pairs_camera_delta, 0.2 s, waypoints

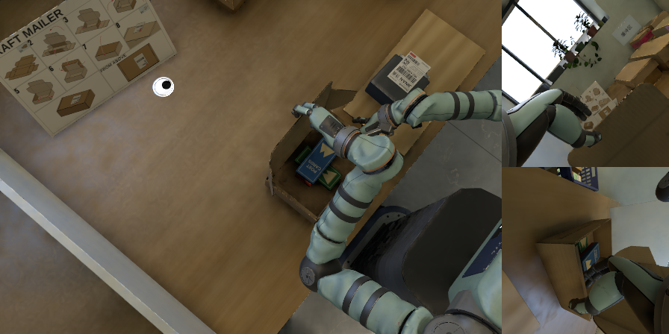R 261 -103 1405, -42 -25 87, -63 77 -8, 30, tips 13 16 105, 18 59 106, 4 58 106. L 120 -104 1143, -36 -9 93, 69 65 33, 29, tips 13 -17 105, 18 -59 106, 4 -59 106. Base. Camera 1422, 0 -21 -98

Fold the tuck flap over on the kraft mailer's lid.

R: position x=-9 y=-1 z=+22 rotation rx=+2.4 ry=-2.6 rz=+0.0 grip=-9 thumb thumb_x=+0 thumb_y=+6 thumb_z=+0 index index_x=+0 index_y=-5 index_z=+0 middle middle_x=+0 middle_y=-4 middle_z=+0 | L: position x=-4 y=+3 z=+20 rotation rx=+1.7 ry=-1.2 rz=+0.1 grip=-6 thumb thumb_x=+0 thumb_y=-4 thumb_z=-1 index index_x=+0 index_y=+3 index_z=-1 middle middle_x=+0 middle_y=+2 middle_z=+0 | base forward=+0 left=+0 turn_left=+0.0
